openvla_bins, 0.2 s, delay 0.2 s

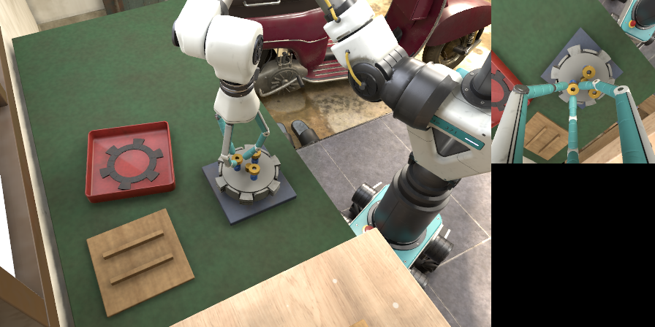R -18 -16 849, -1 59 81, 61 64 -46, 23, tips 0 -18 199, 15 9 199, -16 9 199. Camera 787, 2 -59 -81

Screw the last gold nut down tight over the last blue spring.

128 128 128 129 74 53 44 128 127 128 129 129 128 127 128 128
